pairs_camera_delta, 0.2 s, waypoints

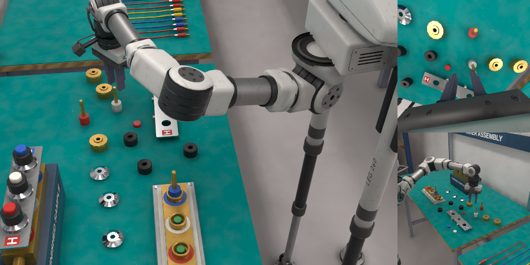R -217 -132 1398, 0 74 67, -72 -47 52, 30. Base. Camera 959, 0 -74 -67

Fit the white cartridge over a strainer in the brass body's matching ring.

position x=-12 y=-7 z=+26 rotation rx=+0.3 ry=-0.3 rz=+0.1 | base forward=+0 left=+0 turn_left=+0.0
